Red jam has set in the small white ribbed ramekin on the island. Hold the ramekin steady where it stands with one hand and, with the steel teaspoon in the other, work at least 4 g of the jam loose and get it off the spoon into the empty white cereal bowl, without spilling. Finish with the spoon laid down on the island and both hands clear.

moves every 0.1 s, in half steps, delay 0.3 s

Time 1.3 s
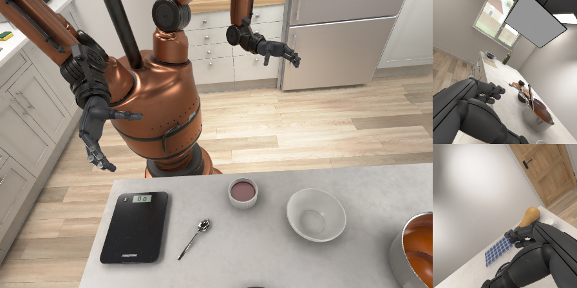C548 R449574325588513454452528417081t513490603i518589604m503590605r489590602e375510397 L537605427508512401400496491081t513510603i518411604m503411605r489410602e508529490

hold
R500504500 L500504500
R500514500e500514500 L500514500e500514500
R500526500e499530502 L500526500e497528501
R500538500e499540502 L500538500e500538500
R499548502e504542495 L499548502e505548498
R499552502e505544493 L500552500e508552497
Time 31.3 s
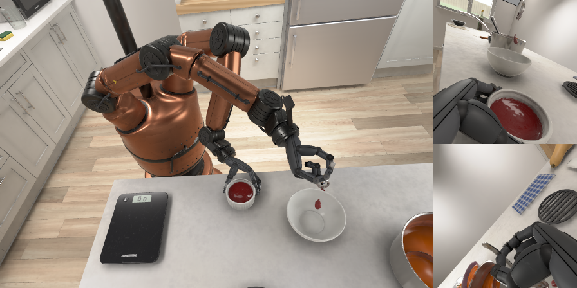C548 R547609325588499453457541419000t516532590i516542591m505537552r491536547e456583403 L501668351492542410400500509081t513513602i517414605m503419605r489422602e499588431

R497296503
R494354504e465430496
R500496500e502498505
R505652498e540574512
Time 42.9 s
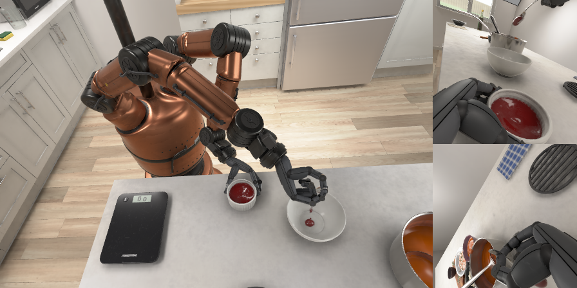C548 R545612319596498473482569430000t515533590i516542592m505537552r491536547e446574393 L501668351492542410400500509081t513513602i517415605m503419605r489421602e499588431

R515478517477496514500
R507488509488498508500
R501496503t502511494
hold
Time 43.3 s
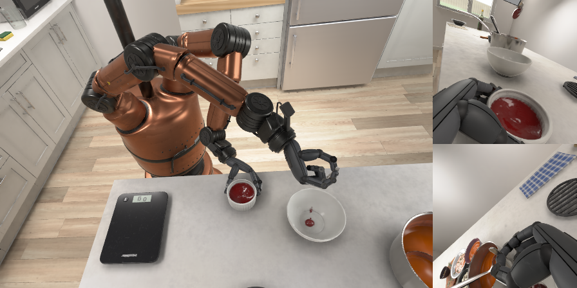C548 R549606324597508477476544414000t516533590i516542592m505537552r491536547e448575397 L501668351492542410400500509081t513512602i517415605m503419605r489421602e499588431

R500500500500500500500
hold
hold
hold
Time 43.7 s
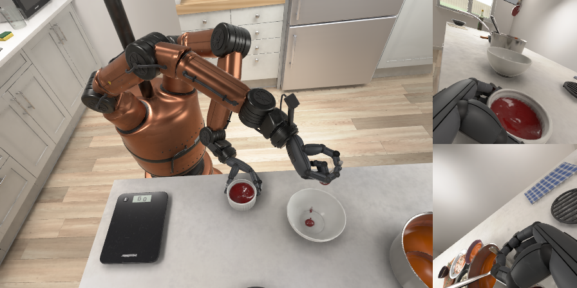C548 R550605325597509477475541412000t516533590i516542592m505537552r491536547e448575397 L501668351492542410400500509081t513512602i517415605m503419605r489421602e499588431

hold
hold
hold
hold
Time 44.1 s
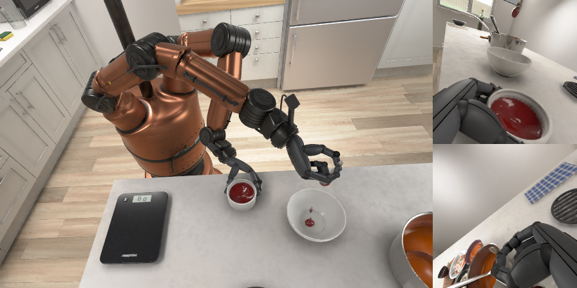C548 R550605325597510477475541412000t516533590i516542592m505537552r491536547e448575397 L501668351492542410400500509081t513512602i517415605m503419605r489421602e499588431

hold
hold
hold
hold
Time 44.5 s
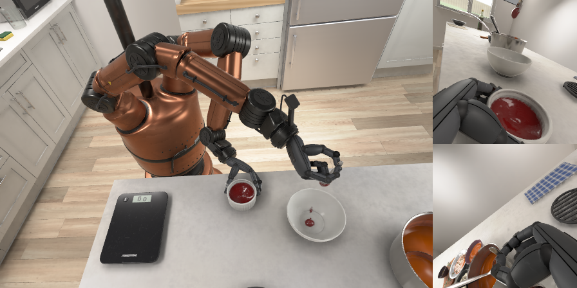C548 R550605325597510477475541412000t516533590i516542592m505537552r491536547e448575397 L501668351492542410400500509081t513512602i517415605m503419605r489421602e499588431

R497548501497500501500
R498598499495500502500
R502616501495500502500t502510495i503489491
R498616499494500500500
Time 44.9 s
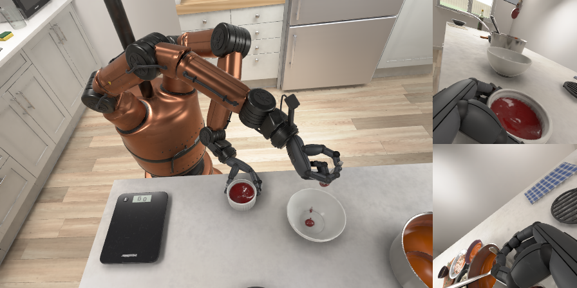C548 R550606325597509477475540412000t516533590i516542592m505537552r491536547e450576398 L501668351492542410400500509081t513512602i517415605m503419605r489421602e499588431

R497616501494500500500
R499568502496498500500
R499476502
R497402501
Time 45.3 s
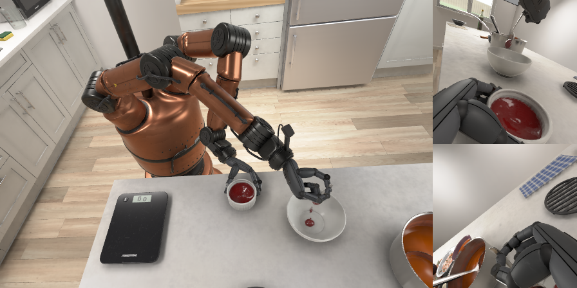C548 R550632324597510476474536410000t516533590i516542591m505537552r491536547e456588395 L501668351492542410400500509081t513512602i517415605m503419605r489421602e499588431

R499380502
R500382500
R502386501
R499422502
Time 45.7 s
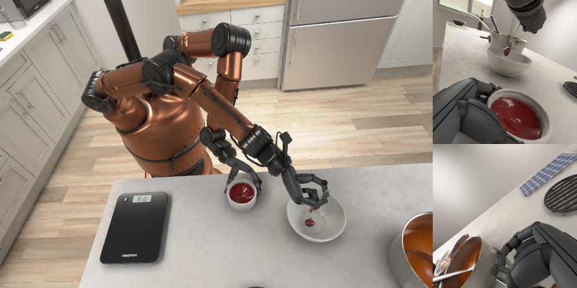C548 R550625325597509477475535410000t516533590i516542591m505537552r491536547e453581398 L501668351492542410400500509081t513512602i517415606m503419605r489421602e499588431

Re497492507
R498534499
R502588501
R502614501
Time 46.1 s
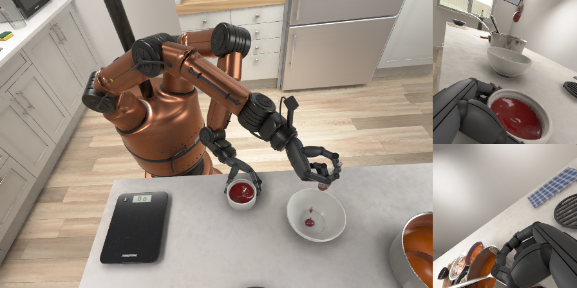C548 R550605325597510477475535410000t516533590i516542591m505537552r491536547e451576401 L501668351492542410400500509081t513512602i517415606m503419605r489421602e499588431

R498616499
R498614499
R499584502
R499496502
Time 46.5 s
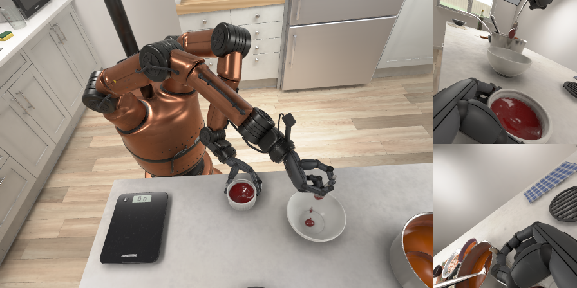C548 R550628325597510477475535410000t516533590i516542591m505537552r491536547e455585398 L501668351492542410400500509081t513512602i517415606m503419605r489421602e499588431

R499414502
R499382502e488446534
R499382502e487452531
R501380503e478454512
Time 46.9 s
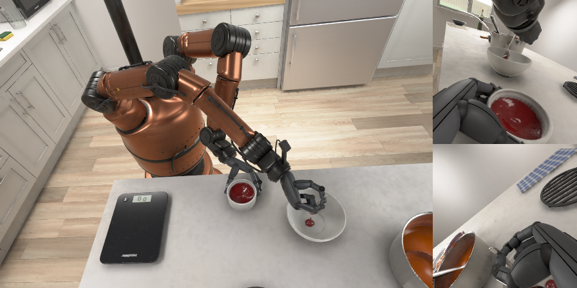C548 R550632324597509477475535410000t516533590i516542591m505537552r491536547e455585397 L501668351492542410400500509081t513512602i517415606m503419605r489421602e499588431

R498412499e480468501
R498462499
R500524500t501510495
R500578500
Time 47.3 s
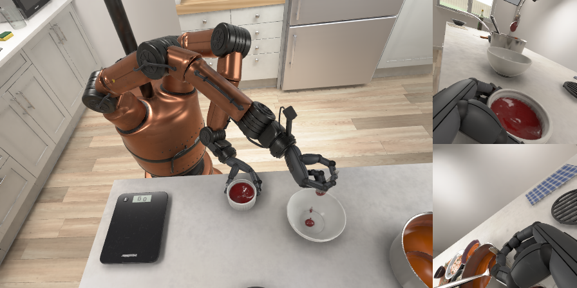C548 R550607325597509477475535410000t516533590i516542591m505537552r491536547e451576401 L501668351492542410400500509081t513512602i517415606m503419605r489421602e499588431

R501608503
R500614500
R498612499 Lt500495501m501507500
R497608501
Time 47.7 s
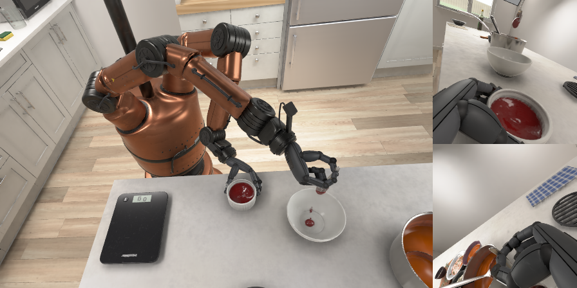C548 R550616325597510477475535410000t515533590i516542591m505537552r491536547e454581401 L501668351492542410400500509081t513512602i517415606m503419605r489421602e499588431

R499568502
R498524499
R490498492507502494500
R481492483516506487500
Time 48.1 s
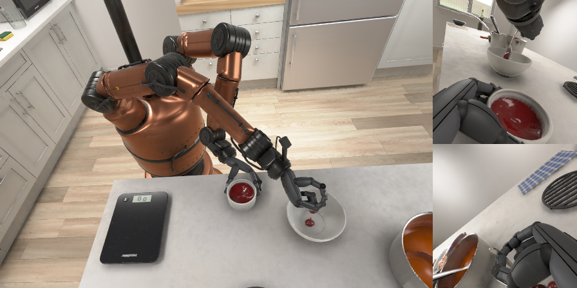C548 R550640325597510477475535410000t515533590i516542591m505537552r491536547e457592395 L501668351492542410400500509081t513513602i517415606m504419605r490422602e499588432

R474490474524508478500
R469488470530510474500
R466488467533510473500
R468488467533510473500
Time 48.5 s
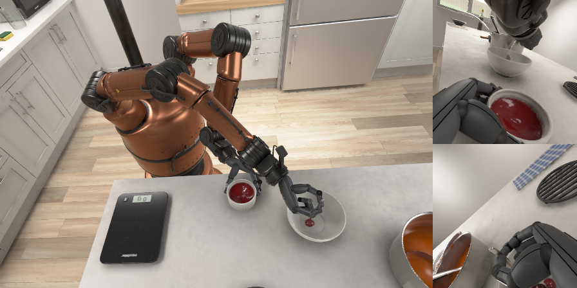C548 R548640322597505475475544414000t515533590i516542591m505537552r491536547e454590391 L501668351492542410400500509081t513513602i517415606m504419605r490422602e499588431

R469486465531510472500
R468486467531510472500e464488461
R470490473528508475500e469490470
R479492478521506481500e474494474
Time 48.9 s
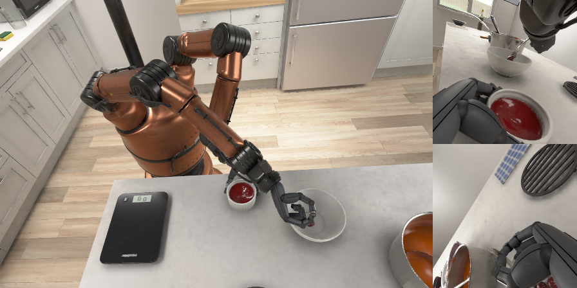C548 R541637314594491467481568429000t515533590i516542591m505537552r491536547e446586381 L501668351492542410400500509081t513513602i517415606m504419605r490422602e499588431

R488494488513504490500
R495496496
hold
hold
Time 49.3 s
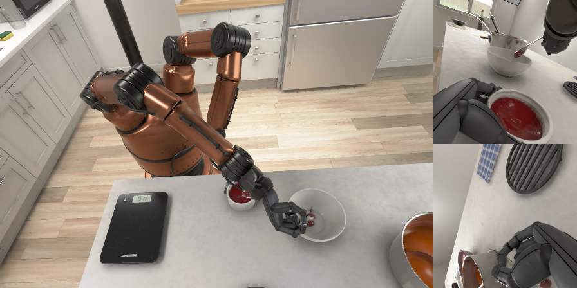C548 R535635308589483459490582444000t514533590i516542591m505537552r491536547e441584376 L501668351492542410400500509081t513513602i517415606m504419605r490422602e499588431

R507482509491498507500
R518464520483494515500
R525446528476492522500
R528438531470490526500
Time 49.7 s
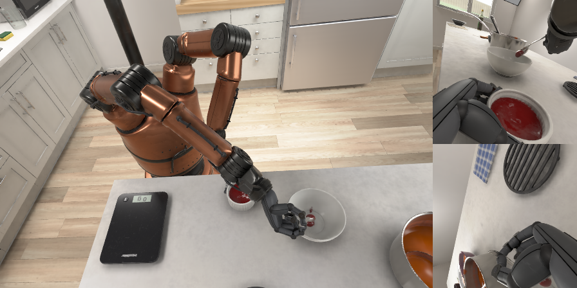C548 R535635308589483459490582444000t514533590i516542591m505537552r491536547e441584377 L501668351492542410400500509081t513513602i517415606m504419605r490422602e499588431

R531434535469490528500
R531434535469490528500
R530438532472492525500
R523448527476494521500
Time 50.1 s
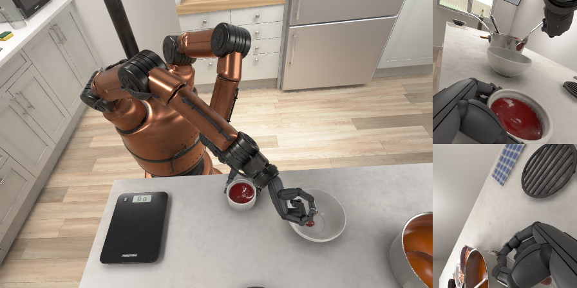C548 R541623314594492468481567428000t514533590i516542591m505537552r491536547e447578390 L501668351492542410400500509081t513513602i517415606m504419605r490422602e499588431

R523450527477492519500e526510556
R521454524478494517500e502496516
R518462520481496514500e488486488
R506478507490498509500e490488487
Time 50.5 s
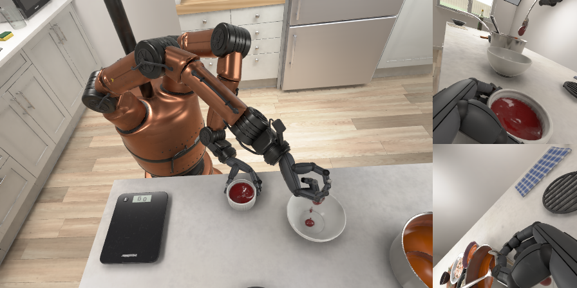C548 R547611321597504474476547415000t514533590i516542591m505537552r491536547e454579405 L501668351492542410400500509081t513513602i517415606m504419605r490422602e499588431

R501500503e499500497
R499538502e511516505
R499574502e516528498 Lt501494501i500505501m499506500
R500588500
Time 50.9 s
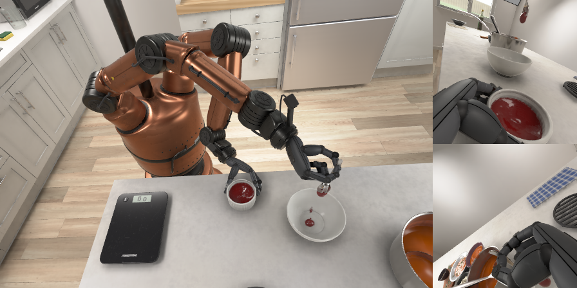C548 R550605324597509476475535410000t514533590i516542591m505537552r491536547e452577403 L501668351492542410400500509081t513513602i517415606m504419605r490422602e499588431

R500592500
R500592500
R500590500
R497582501
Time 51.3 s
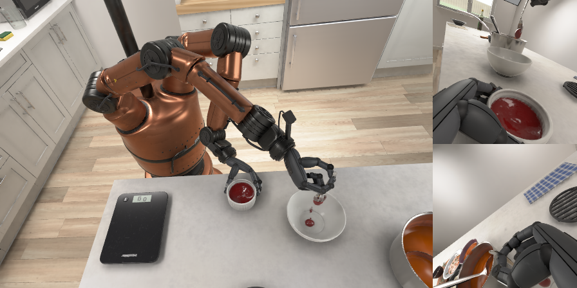C548 R550621325597510476475535410000t514533590i516542591m505537552r491536547e455584401 L501668351492542410400500509081t514513602i517416606m503419605r490422602e499588432

R497514501
R500434500 Lt499494501m501507500r500503501
R499396502e489450528
R499392502e488452530
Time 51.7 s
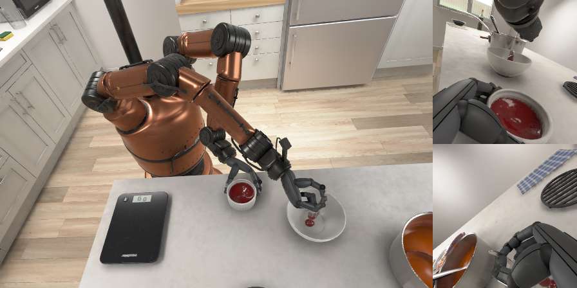C548 R550639325597510476475535410000t514533590i516542591m505537552r491536547e457590397 L501668351492542410400500509081t514513602i517416606m503419605r489422602e499588432

R499392502e483456519 Lt499494501r500502500
R500392500e478458506
R498426499e483472499
R499472502e492490499
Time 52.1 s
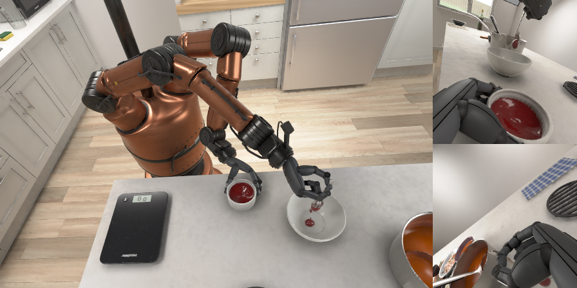C548 R550618325597509476475535410000t514533590i516542591m505537552r491536547e454580402 L501668351492542410400500509081t513513602i517416606m503419605r489422603e499588431

R502528501
R500572500e517528501
R500598500e515534485
R498604499
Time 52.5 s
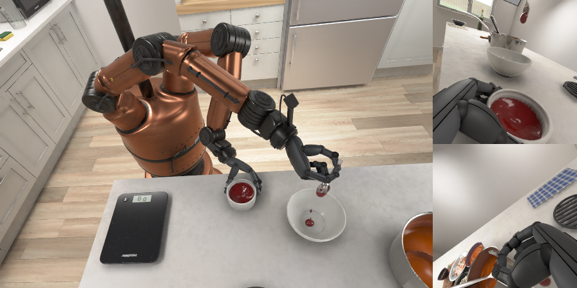C548 R550606325597509476475535410000t514533590i516542591m505537552r491536547e452577402 L501668351492542410400500509081t513512602i517416606m503419605r489422602e499588432

R497604501
R499602502
R499558502
R500468500
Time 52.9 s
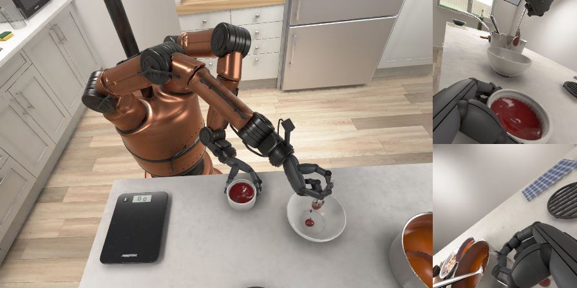C548 R550627325597509476475535410000t514533590i516542591m505537552r491536547e455586398 L501668351492542410400500509081t513512602i517416606m503419605r489422602e499588431

R499400502
R499380502e486446533
R499380502e483452525
R501384503e474456506
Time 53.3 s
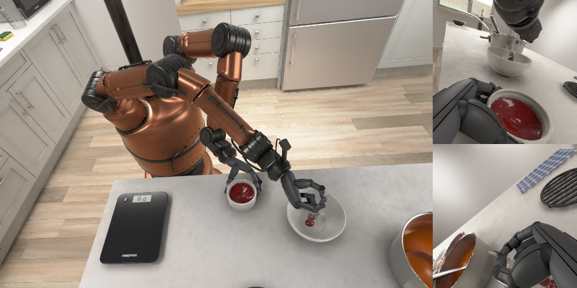C548 R550631325597509476475535410000t514533590i516542591m505537552r491536547e455585398 L501668351492542410400500509081t513512602i517416606m503419605r489422602e499588431

R498424499e480472496 Lt501494502i500504501m500507500
R498478499e496492498
R500542500
R502592501
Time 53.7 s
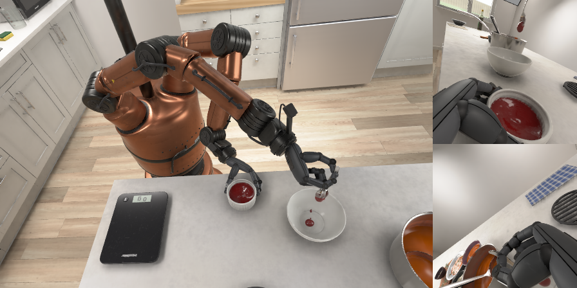C548 R550606325597509477475535410000t514533590i516542591m505537552r491536547e451576400 L501668351492542410400500509081t513512602i517416606m503419605r489422602e499588432

R500614500
R498618499
R498616499
R499594502 Lt498494501m500507500
